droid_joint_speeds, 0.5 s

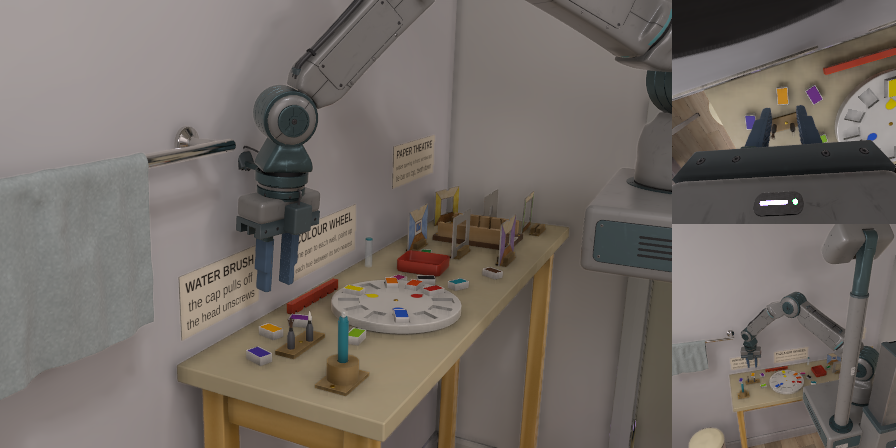R joints -40 57 2 79 -9 41 61, 537 399 85, 9 -2 -100, -23 -97 0, 32. Torso joints 492. Base. Camera 32 1188 402, 45 -86 -25, -88 -47 1

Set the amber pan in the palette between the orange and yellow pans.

[0.00, 0.17, -0.02, -0.11, 0.01, -0.05, 0.02, 0.71, 0.000, 0.000, 0.000, 0.000]
